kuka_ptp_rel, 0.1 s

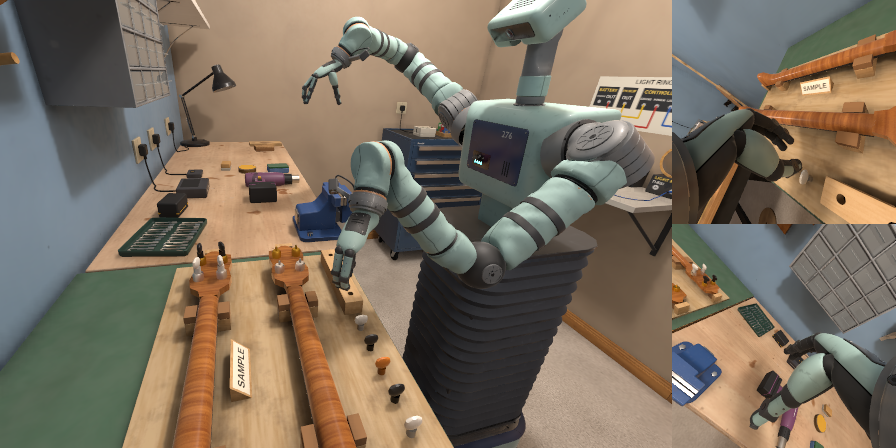R joints 149 93 -123 112 -103 77 -159, 465 -314 358, 0 0 -100, 100 0 0, 81, tips 13 -10 103, 18 89 104, 3 90 105. L joints 46 6 -2 97 47 -164 126, 544 236 115, 0 -2 -100, -55 -83 1, 21, tips 13 -22 104, 20 -56 106, 6 -57 105. Torso joints 280. Base. Camera 697 663 423, -26 -87 -42, -96 27 6

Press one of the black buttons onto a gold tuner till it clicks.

R: PTP_REL {A1 0.09, A2 -0.02, A3 0.04, A4 -0.06, A5 0.03, A6 0.11, A7 -0.08}
L: PTP_REL {A1 0.63, A2 -2.61, A3 3.73, A4 -1.18, A5 -6.14, A6 -0.02, A7 1.13}
